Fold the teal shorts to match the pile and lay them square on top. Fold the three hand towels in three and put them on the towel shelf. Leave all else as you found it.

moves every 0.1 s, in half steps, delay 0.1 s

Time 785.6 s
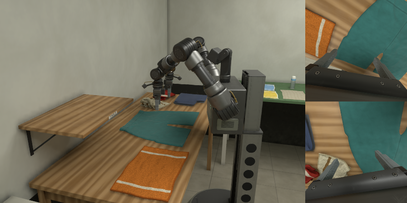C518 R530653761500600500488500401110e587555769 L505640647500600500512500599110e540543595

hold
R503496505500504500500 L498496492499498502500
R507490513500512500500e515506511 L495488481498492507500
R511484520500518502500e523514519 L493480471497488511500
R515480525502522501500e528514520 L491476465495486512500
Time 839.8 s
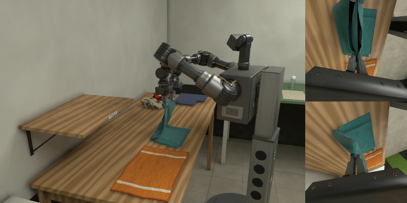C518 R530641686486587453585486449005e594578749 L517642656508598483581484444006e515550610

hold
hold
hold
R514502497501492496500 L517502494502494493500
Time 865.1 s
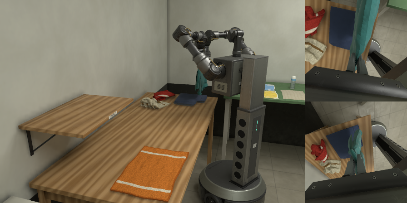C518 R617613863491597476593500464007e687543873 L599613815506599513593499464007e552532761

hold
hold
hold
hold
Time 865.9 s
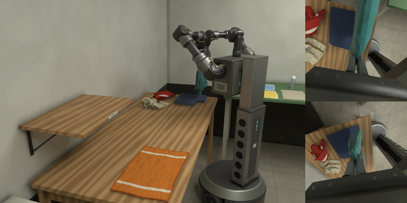C518 R617613863491597476593500464007e687543873 L599613815506599513593499464007e552532761

hold
hold
hold
hold
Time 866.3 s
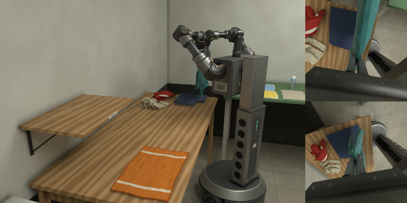C518 R617613863491597476593500464007e687543873 L599613815506599513593499464007e552532761

hold
hold
hold
hold
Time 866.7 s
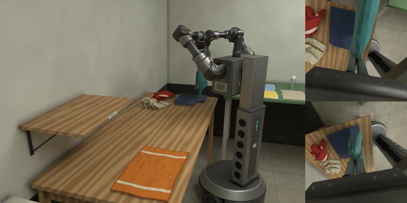C518 R617613863491597476593500464007e687543873 L599613815506599513593499464007e552532761

R515506494 L517506494
R530512488500498500500 L531512486500498500500
R540514486 L541516483
R540514486 L541514483500496500500
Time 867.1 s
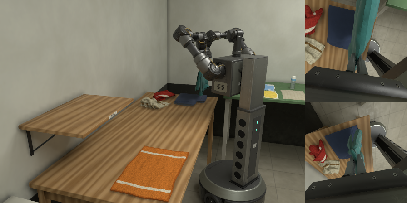C518 R621615861491597476594500465007e692544875 L604615813505599513593499464007e553532764

R539516484498496500500 L539514482
R535518485 L537518482500496500500
R530524488 L531524486
R527530491 L526532489
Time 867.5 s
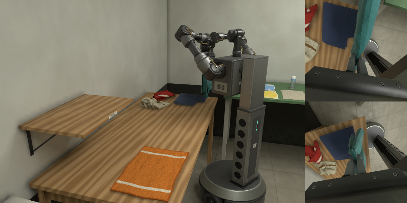C518 R629620858491597476594500467007e698547878 L612619810505599513594500467007e557533768

R523534494 L520536491500500500500
R517536494 L517536494
R504536499 L501536498e505514519
R489536505 L486536502
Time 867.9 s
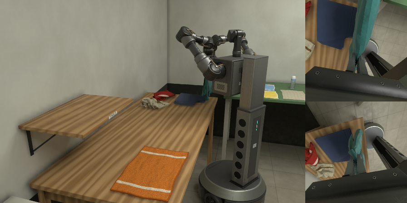C518 R632626857491597475594500467007e701552881 L615626809505599513594500467007e559536773

R477536508 L477536506
R473536509 L473536507
R471534509e470512503 L469534510
R470532512 L468532510
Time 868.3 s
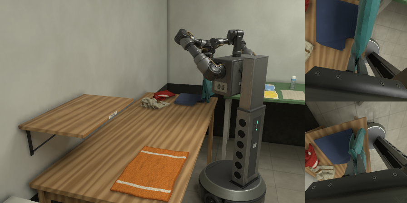C518 R627634859492597475594499467007e695555882 L610633811505599513594500467007e555541776

R468528512 L466530511
R466528513 L464530511
R466530513 L462530512
R466530513 L462530512
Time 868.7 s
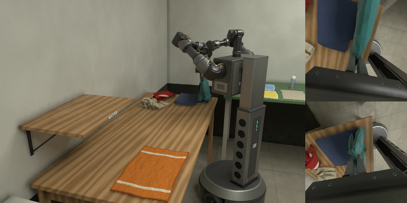C518 R620640862492597475594500467007e687559883 L603640813505599513594500466007e550547776

R466530513 L464530511
R466528511 L464530511
R468530510 L464530511
R466528513 L464530511
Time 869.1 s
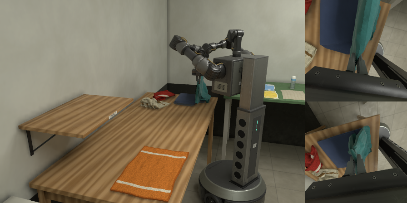C518 R612647864492597475594500467007e680563883 L595647816505599513594500466007e545553776

R466530513 L464530511e483522496
R466530513 L464530511
R468532512 L464532511
R468532512 L466532511
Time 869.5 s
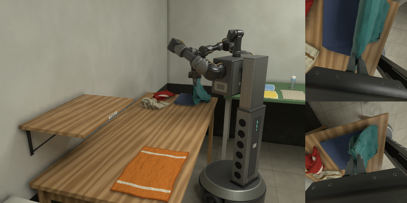C518 R606652866492597475594500467007e673567882 L589652818505599513594500466007e541558776

R468532510 L466534511
R468532512 L466534511
R470532512 L468534510
R470534512 L468534510
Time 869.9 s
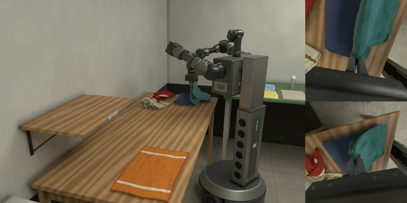C518 R599659869492596475594500467007e665572880 L583659821505599513594500466007e537564776

R468532510 L468532510
R468534510 L466534511
R468534510 L466534511
R468534512 L468534510e489520497
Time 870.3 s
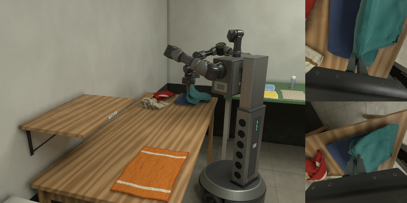C518 R592667871492596475594500467007e658578878 L575667823505599513594500466007e534570775

R472530511 L471530509
R476526510 L473526509
R477526508 L477526508
R475526508 L475528506
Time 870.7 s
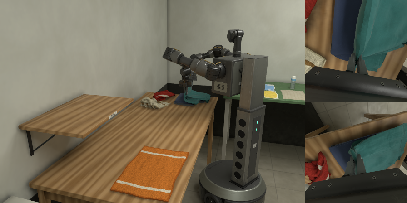C518 R587672873492596475594500467007e651583874 L570672825505599513594500466007e532574775

R475526508 L475526506
R475526508 L475526508
R478526510 L475526508
R477526508 L477526508
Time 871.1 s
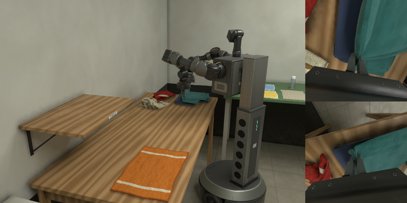C518 R582678875492596475594500467007e645588870 L565678827505599513594500466007e530579774

R479524507 L479524507
R483518506 L483518504
R485518506 L484516504
R487516505 L486516503
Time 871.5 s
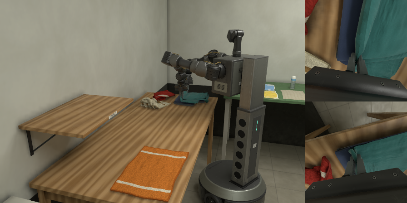C518 R578683876492596475594500467007e640593866 L561682828505599513594499466007e529582774

L490512502
R497506503
hold
hold
hold
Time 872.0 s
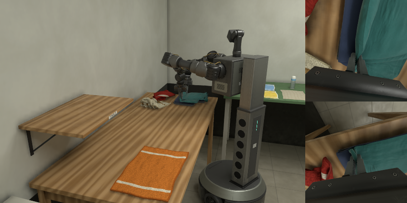C518 R578683876492596475594500467007e639594865 L561683828505599513594499466007e529583774

hold
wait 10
R493502504 L492502502
R487502505 L486502503
R483502506 L483502504
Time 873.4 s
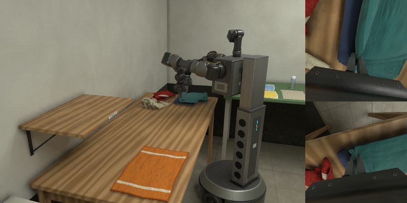C518 R576684877492596475594499467007e637595864 L559683829505599513594499466007e529583774

R482502509502500501500 L481504505500498502500
R482502509 L483504504
R484502508 L484504504
R489504505 L488504501
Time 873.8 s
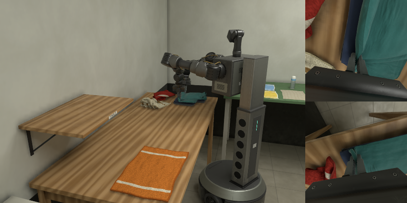C518 R574684878491597476594500467007e634598860 L557684830505599514594500467007e528584773

R495506503500500500510 L492506500499500502505
R493506504500500500505 L492506500
R489504505500500500517 L488504503499500502518
R487502505 L488502503
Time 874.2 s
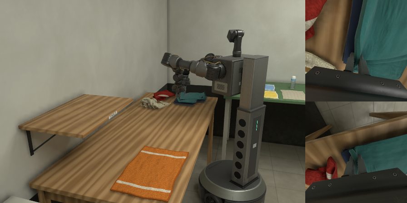C518 R572684879492597475594500467013e631600857 L555684830504599513594501467025e529584774

R489500505502500501524 L488500503500500500512
R490500502 L489498505e500494498
R490500502500500500513 L491498504500500500513e500494498
R488500503 L491498504e500494498
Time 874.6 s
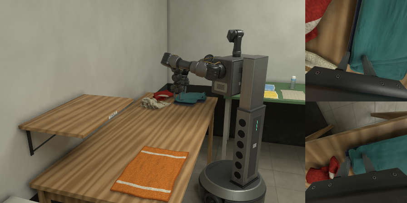C518 R570684879491597476594500467050e630602854 L553684831504599513594500467050e529583773

R488500503500500500505 L488500503500500500505
R492496502 L490498502
R496496501500500500505e503492503 L496496501500498500505
R498494500e503492503 L498492500
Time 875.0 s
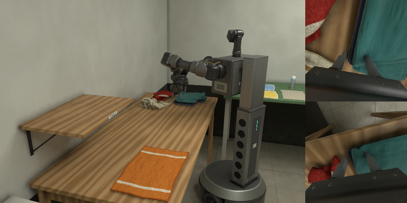C518 R568684880492597476594500467060e628603853 L551684831504599513594500467060e528583773

R500490500 L500488500
R502472500 L506472490498500500500
R506452499 L512450481494500501500
R511440495 L514436476493502504500
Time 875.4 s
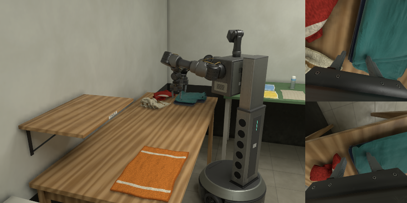C518 R569677880491597476594500467060e629598854 L552677829503599511595500468060e528579772

R515440494 L516434475493500504500
R514440497 L516436473492500502500e512446491
R512442497 L514438474492500502500
R511440495 L514436474492500502500
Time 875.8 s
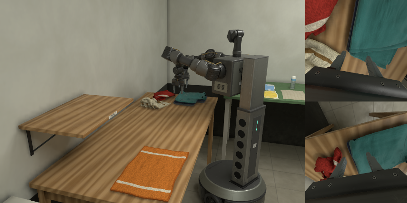C518 R571665879491597476594500467060e633586858 L555664824501600506594501467060e530568770

R513440495 L514436474492500502500
R513440495 L516436473490500502500
R512446497 L514442476492500502500
R507466496 L509464485494500501500
